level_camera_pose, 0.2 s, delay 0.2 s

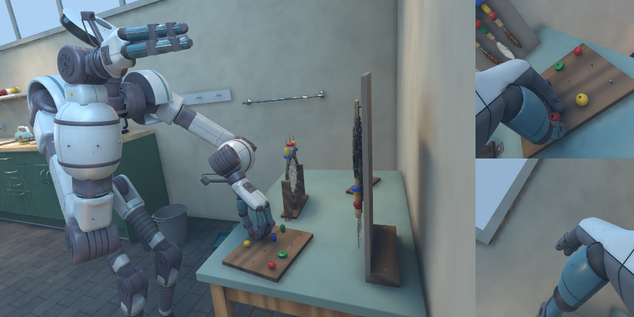R -98 -95 598, 99 -3 14, 15 9 -99, 119, tips 21 -14 152, 30 130 154, 6 130 155. L -3 466 840, -1 100 0, -76 0 65, 18, tips 22 -38 154, 34 -76 155, 9 -76 154. Base. Camera 501, -3 25 97, 99 13 0
R475476400599497514515509401119t500500500i500500500m500500500 L499617460499600500424500565018t500500500i500500500m500500500 B500500500

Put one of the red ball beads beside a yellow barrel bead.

R476476399 L500617460500600500424500565000t500494499i500504499m500504499
